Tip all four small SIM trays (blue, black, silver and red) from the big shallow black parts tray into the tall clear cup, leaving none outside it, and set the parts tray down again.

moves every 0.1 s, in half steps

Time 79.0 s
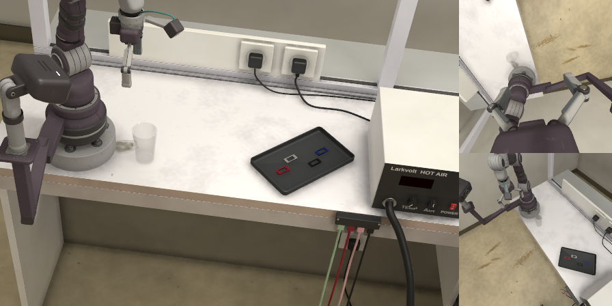C543 R468716534500600500490500401092e439691564

R500500500500500500460
R512508503498498499460
R531518504497492498460
R558534510495486497460
R585552517492480494460
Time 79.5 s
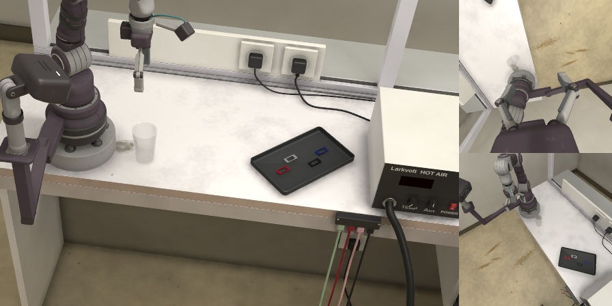C543 R475720535501600498495498400073e440691564

R601564525493476493460
R608570532495474489460
R608574540496472488464
R606576543499472487500
R602578545500472486500
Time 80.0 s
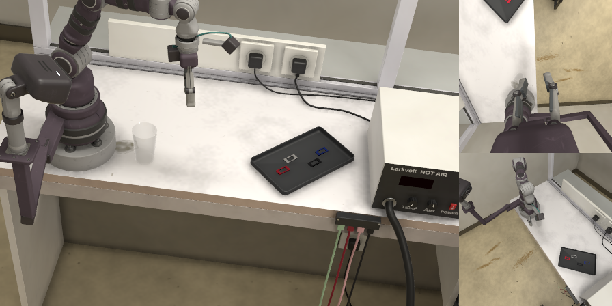C543 R498736542508600495515494401027e449694563

R599580546504472483500
R594584550507472483500
R592588550508472481500
R586590551510472478500
R583594552514472476500
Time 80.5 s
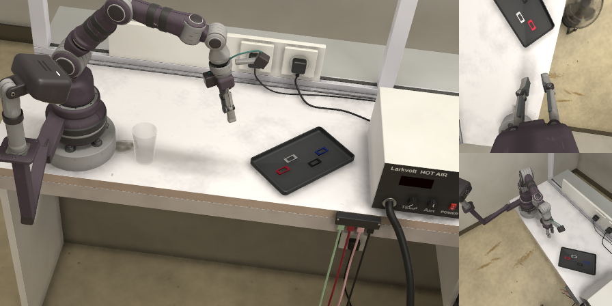C543 R518755553521598504534496406023e461700563

R578598553515472474500
R573602549519472472500
R565604547520474470500
R558604542522474467500
R550594536521478469500
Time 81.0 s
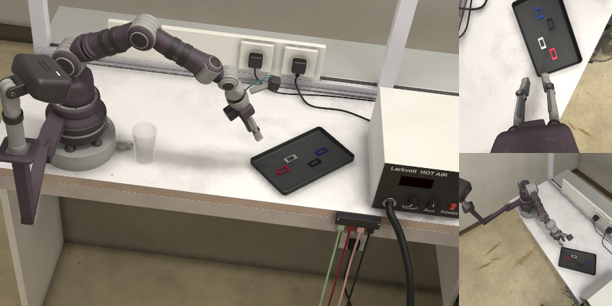C543 R532777564538589523552500415023e472713560

R539582529520480470500
R526564518516486477500
R517544511512490482500
R511526505
hold
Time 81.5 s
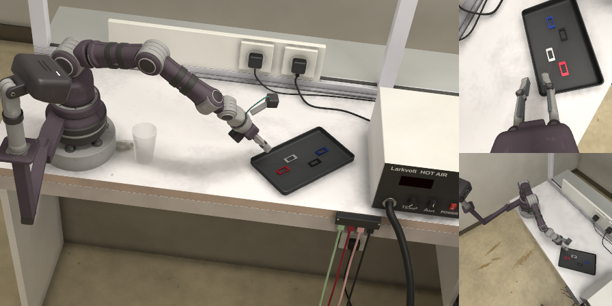C543 R537788567547580536560500420023e476724556

hold
hold
R498502499
R498514499
R497526501
R497534501
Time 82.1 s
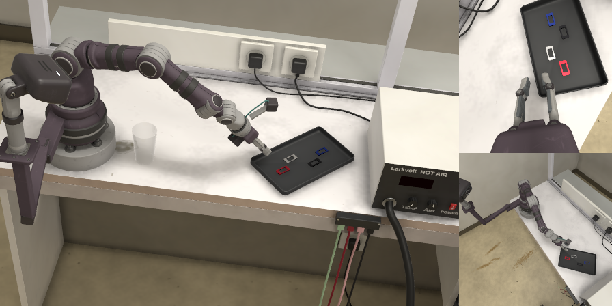C543 R537791567548580536560500420023e477726555

R500532500
R500524500
R500516500
hold
hold
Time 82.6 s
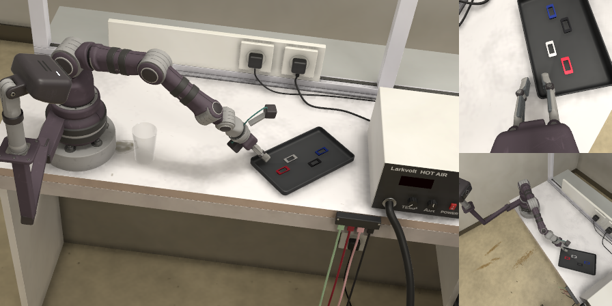C543 R537796567548580536560500420023e477730555

hold
R500500500500500500477
hold
hold
hold
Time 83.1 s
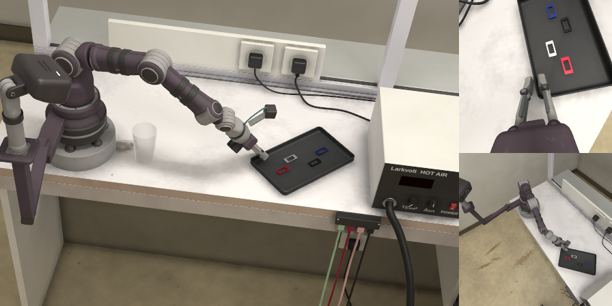C543 R537796567548580536560500420010e477730555

hold
hold
hold
hold
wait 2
R496492499498500499500
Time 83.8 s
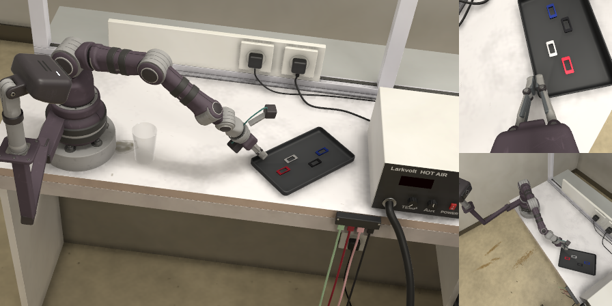C543 R537796567548580536560500420002e477730555

R488484499497500498500
R475478498496500495500
R461474497496500495500
R448474498
R441476498
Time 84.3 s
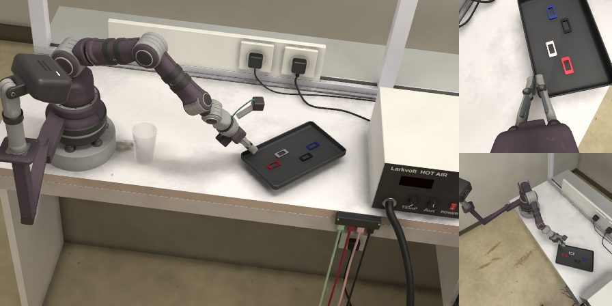C543 R530791567550580534559496420002e475720556

R445474499499500504500
R452466499498500511500
R470450499496500517500
R484438499493498522500
R496432499492498526500
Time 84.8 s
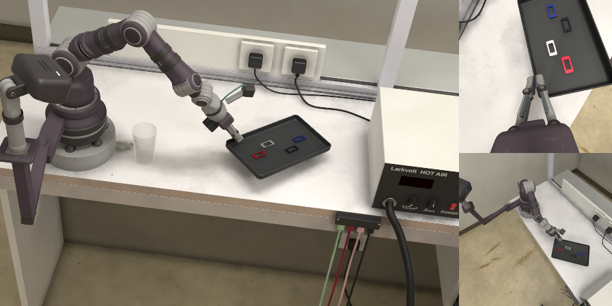C543 R522783567543585532560500420002e469710558

R500430500491498528500
R500434500492500526500
R500438500491500523500
R500446500494500520500
R500450500494500520500
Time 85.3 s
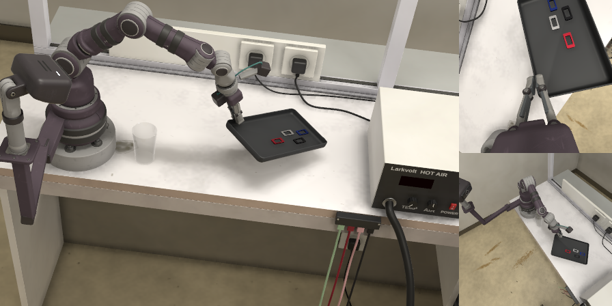C543 R522767567524594526559507420002e467706561

R500456500495500518500
R500458500493500517500
R500460500493500517500
R500462500494500520500
R501468498495500518500
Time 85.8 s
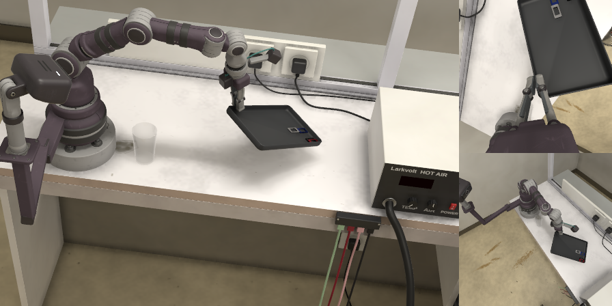C543 R522759567511597521558511420002e470710560

R498474499495500514500
R500482500497500508500
hold
hold
hold
hold
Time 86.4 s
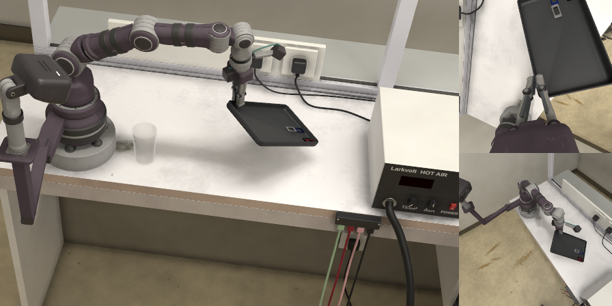C543 R522756567504598519557513419002e473714560

R500502500504502498500
R500506500509504494500
R500512500516508487500
R498518499521514483500
R496520499525522481500
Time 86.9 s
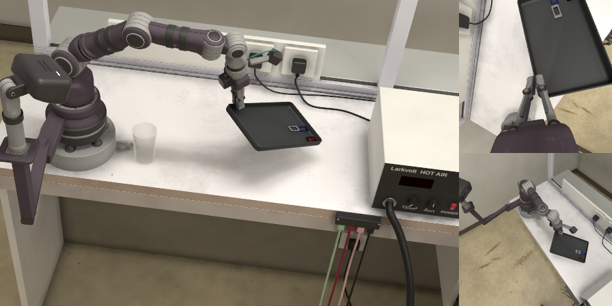C543 R522758566511596527555517418002e469710558

R496518499526528479500
R494516498525532481500
R494514498524536482500
R492510497521538483500
R493506496520538485500
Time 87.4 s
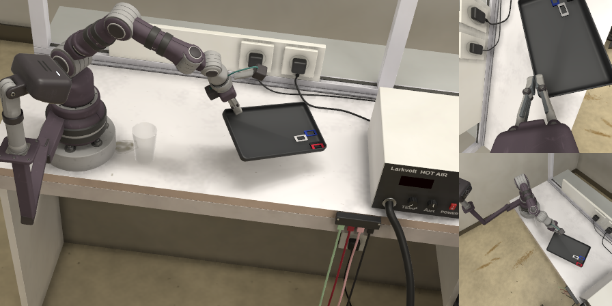C543 R520762566535585539534527410002e462704555

R492504494519538486500
R492502494517538490500
R491500496514538490500
R492496497513538492500
R492494497511536491500
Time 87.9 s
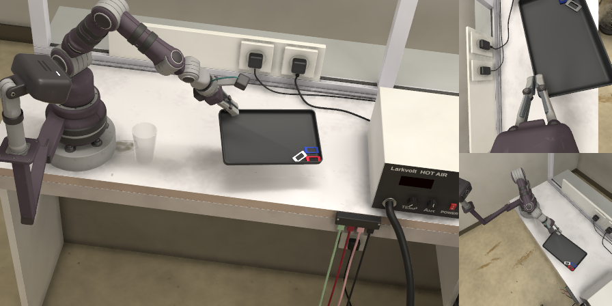C543 R518762565552577535510536407002e456699555

R492494494510536492500
R491494496510534492500
R491492496511534495500
R491488496511534495500
R492486497509534494500
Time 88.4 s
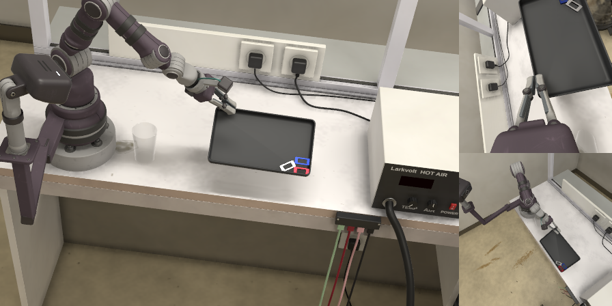C543 R516760564564572526487543411002e451696558

R492484497509534494500
R491484496509534494500
R492484494509534497500
R492484494509534497500
R491484496509534497500
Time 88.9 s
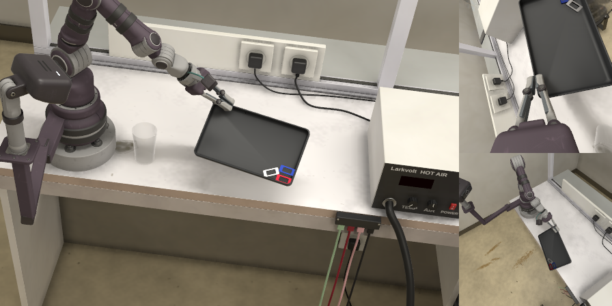C543 R515756563571569512466550420002e446693563

R489484495509536497500
R489482495509536497500
R489480495510536500500
R489474495510536500500
R486470495511538502500
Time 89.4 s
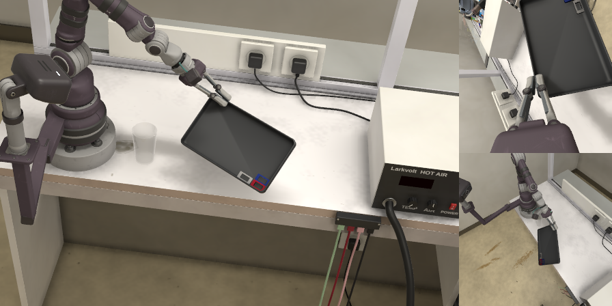C543 R512752562573568497446555437002e440691568

R485468494514540505500
R485464494515540506500
R486462493517542507500
R485460494517542507500
R483458493519540508500
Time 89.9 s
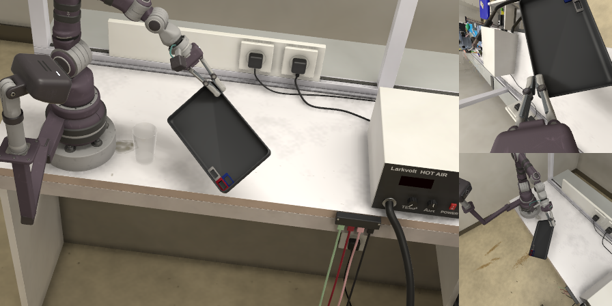C543 R509744561566573484427558464002e434690572

R483458493520540506500
R483458493523538506500
R483458493524538507500
R480458494525536505500
R480458494525536505500
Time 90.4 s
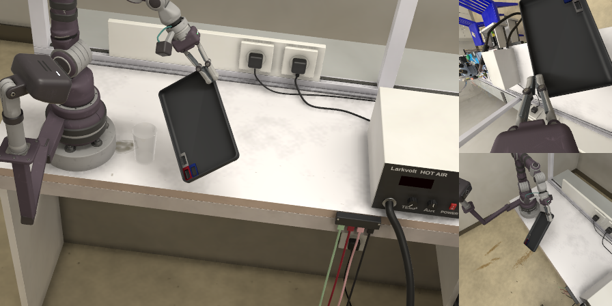C543 R505736559558579480419558494002e431691574

R480460494527536504500
R481460492528536502500
R481462492529534500500
R480464494530534499500
R478466493531532497500
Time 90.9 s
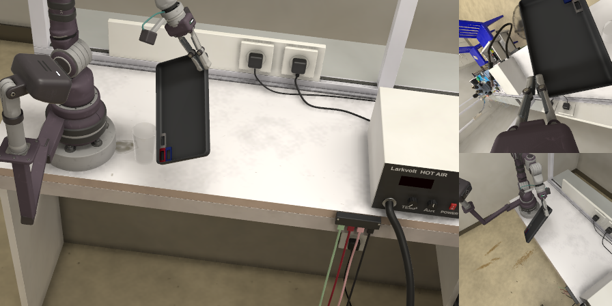C543 R500726558551584484422554532002e429691574

R478468493531532494500
R477470491532532492500
R477474491531532490500
R477478491531530487500
R476480493532530485500
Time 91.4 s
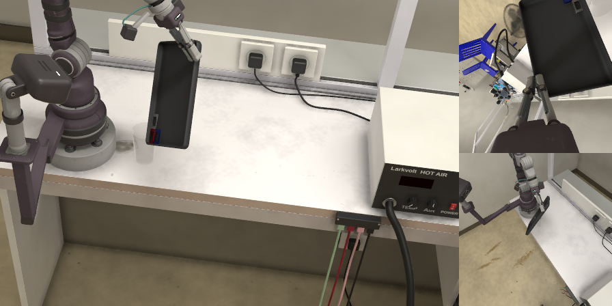C543 R495720556555583492437547562002e425691573

R474484492531528482500
R472488491530528481500
R472492491529528479500
R471496493527526477500
R472500491525524478500e458518512
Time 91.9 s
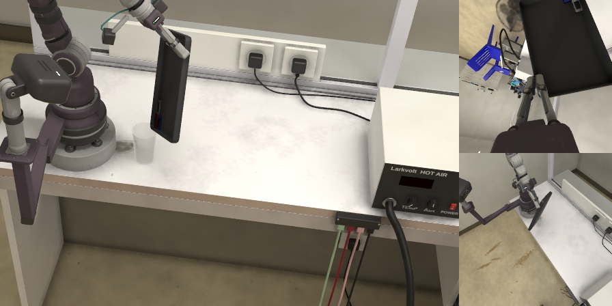C543 R489718554566575497459539582002e416694573

R474504492522520479500
R478504493516516484500
R485504497511510488500
R492502497506506495500
hold
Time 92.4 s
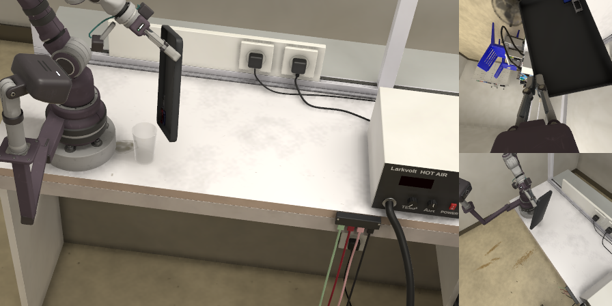C543 R485719553573568498471534589002e409697575

hold
hold
R472508495502502489500
R447518493505506479500
R436520491506504473500
R445518492505502475500
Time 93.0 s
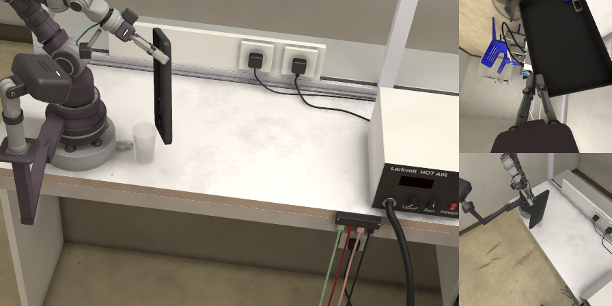C543 R478721552580560497477535591002e402703578

R460512492503500481500
R475508495503500488500
R485504497502500494500
R491500499
R494500498501500498500
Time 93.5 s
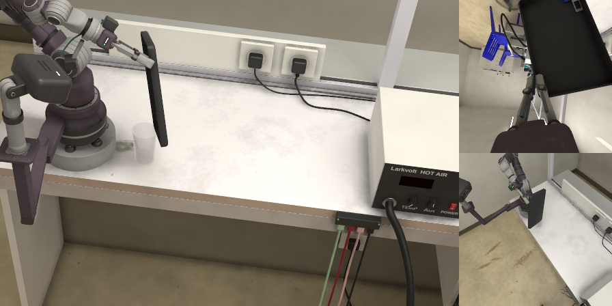C543 R473723551585552499480535591002e397709581

hold
R496500499501500496500
R496500499
R496500499
R497500498501500498500
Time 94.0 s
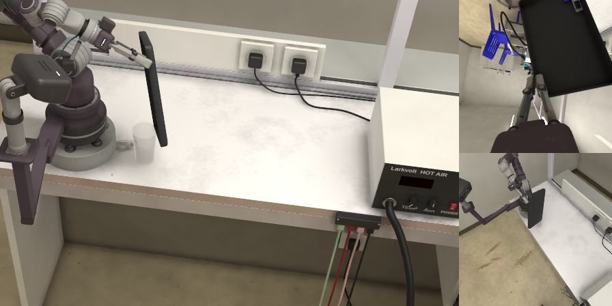C543 R472723551586551499481535592002e396710582

R497500498
R496500499501500498500
R496500499
R496500499501500498500
R496500499
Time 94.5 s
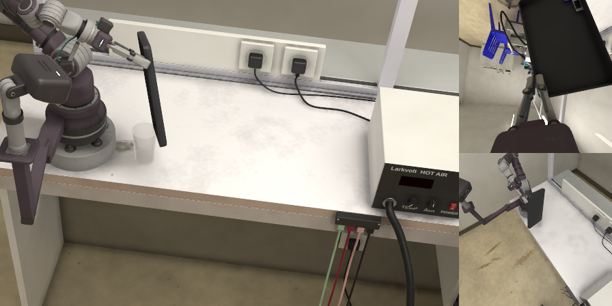C543 R471723550587550499481535592002e396710582

R496500499499500497500
R496500499499500497500
hold
R497502498501500498500
R496502499502500497500
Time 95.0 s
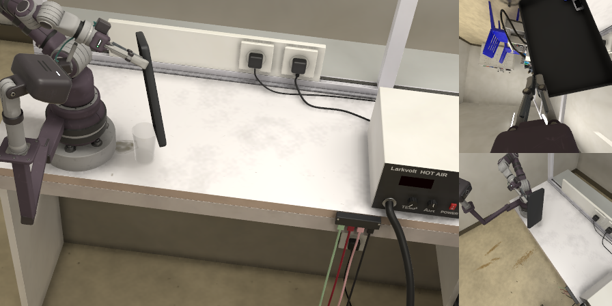C543 R470723550588548499482535592002e395711582

hold
R496500499
R496500499501500498500
hold
R497500498
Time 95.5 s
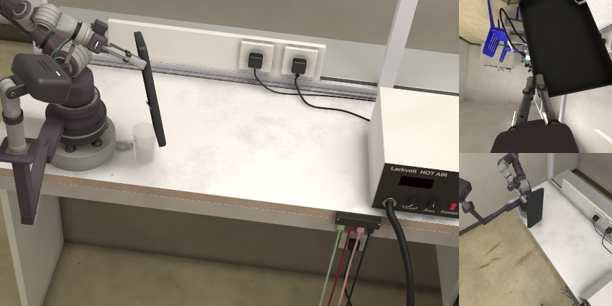C543 R469723550588547499482535592002e394712582

R497500498499500497500
R496500499
R496500499
R496500499501500498500
hold
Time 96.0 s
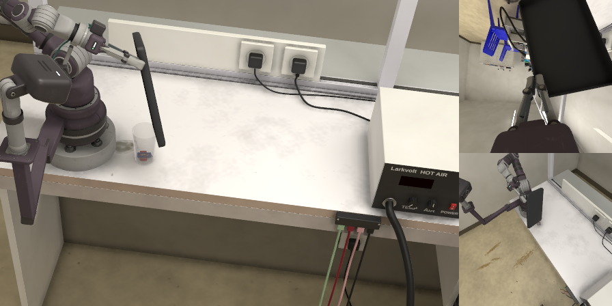C543 R468724550589546499483535592002e394713583

R496502499502500497500
hold
R496500499
R497500498499500497500
R497500498
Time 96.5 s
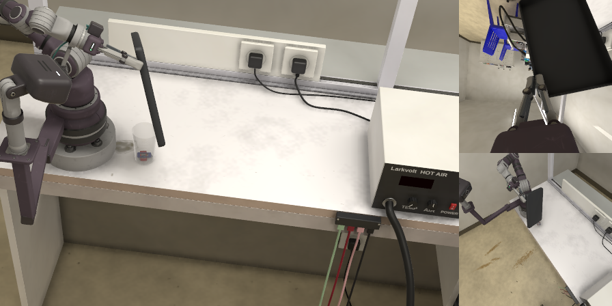C543 R467724550590544500483535592002e393714583

R496500499
R496500499501500498500
R494502498502500497500
R494502498
R494502498501500496500
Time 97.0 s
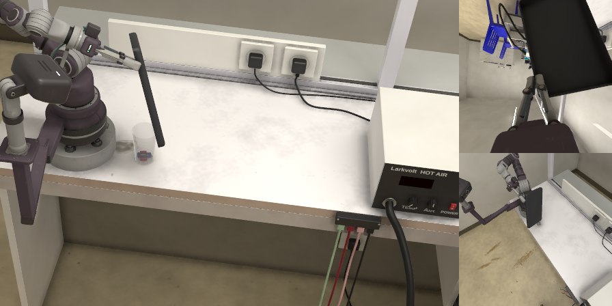C543 R466724549591542500484534593002e393715584

R494502498
R491502499501500496500
R491502499502500497500
R491502499501500496500
R489502498502500494500
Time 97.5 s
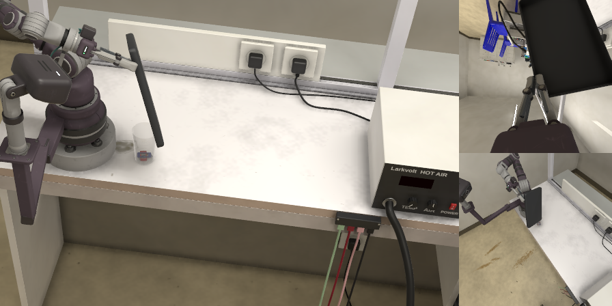C543 R465725549592540500485534593002e392717584

R489502498502500494500
R488504497502500494500
R488504497502502494500e502504511
R486504495503500492500e505502513
R485504497503500492500e505502513
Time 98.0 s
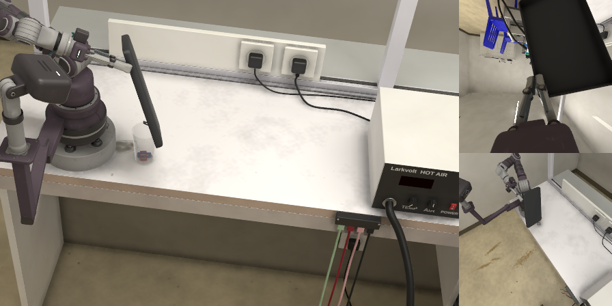C543 R462725548593536500487534593002e392719586

R483506496503500492500e502504511
R483506496501500491500e502504511
R483508496501500491500e503504509
R483506496502500489500e503502509
R483506496504500491500e502502508
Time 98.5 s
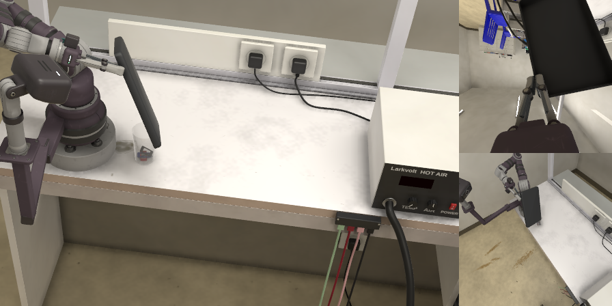C543 R458727548596528501489533594002e393720589

R483508496504500491500e503502507
R483508496503500492500e501502506
R483508496501500491500e502500504
R483508496501500491500e502500504
R483508496502500489500e501500503
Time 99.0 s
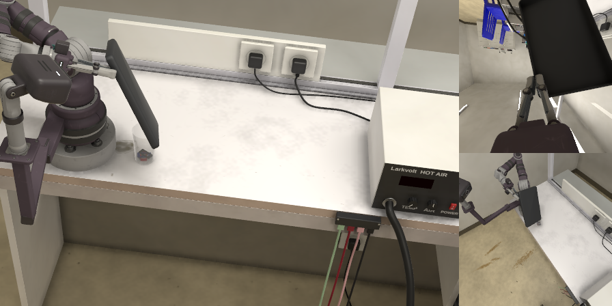C543 R454728547598522502491533594002e393720590

R483508496504500491500
R485508497503500492500e500498500
R489506498502500494500
hold
hold
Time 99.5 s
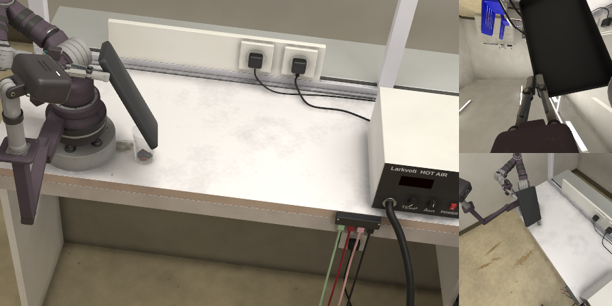C543 R452730546599516502493531595002e393720590

R498500499
hold
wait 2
R506492499498500503500
R509484497493498507500
R519470496485496514500
